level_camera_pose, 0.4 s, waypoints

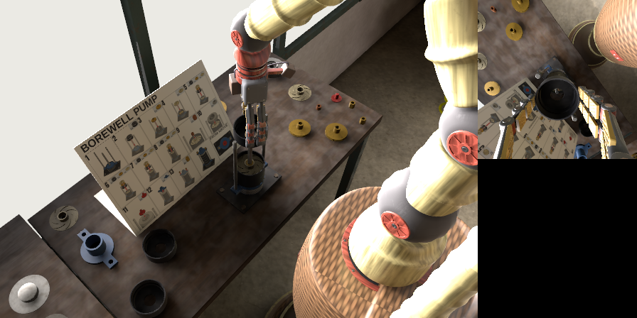R 24 794 681, 0 100 -1, 21 -1 -98, 84. Base. Camera 1060, 0 81 59, 100 1 0
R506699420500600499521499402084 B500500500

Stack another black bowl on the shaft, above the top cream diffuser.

R506713420500600499521499402075
